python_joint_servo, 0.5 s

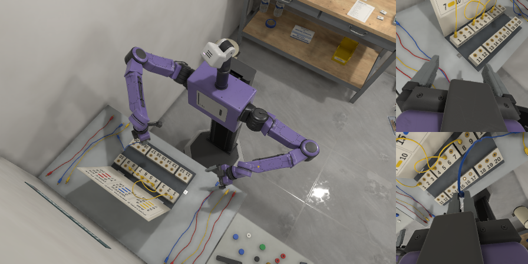R joints 141 34 55 97 -24 -98 105, 505 -155 1158, 9 0 -100, -45 -89 -5, 11. L joints 103 97 77 138 -72 -45 1, 445 215 1055, 53 -59 -61, -75 -66 -1, 94. Torso joints 773. Base. Camera 829 405 2477, -36 -25 -90, -59 81 1
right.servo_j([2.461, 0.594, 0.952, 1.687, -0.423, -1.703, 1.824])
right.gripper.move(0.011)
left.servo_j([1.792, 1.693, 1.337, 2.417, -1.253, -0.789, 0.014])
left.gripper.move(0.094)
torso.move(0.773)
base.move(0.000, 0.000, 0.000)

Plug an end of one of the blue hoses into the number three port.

right.servo_j([2.307, 0.156, 0.982, 1.615, -0.946, -1.330, 1.958])
right.gripper.move(0.000)
left.servo_j([1.791, 1.692, 1.336, 2.416, -1.252, -0.787, 0.011])
